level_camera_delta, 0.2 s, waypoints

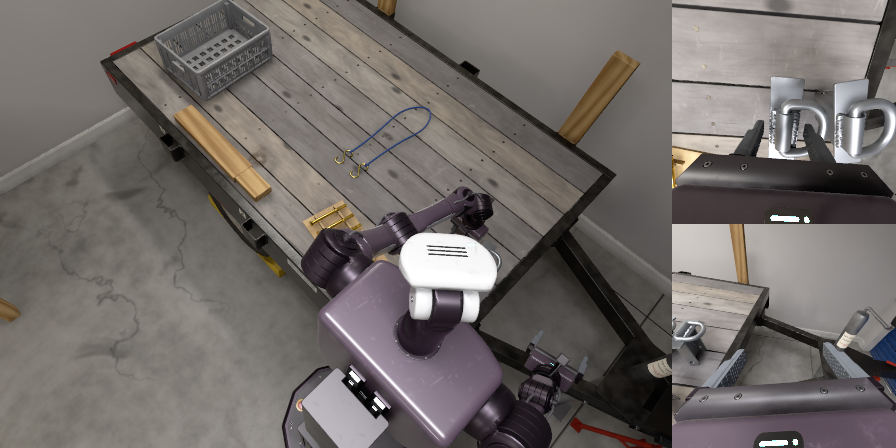R 658 1218 301, 64 40 65, 76 -21 -62, 110. L 478 1361 702, 0 100 0, 67 0 -74, 56. Base. Camera 2246, 3 88 48, 100 -4 0

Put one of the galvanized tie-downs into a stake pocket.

R500500500 L500500500500500500460 B500500500
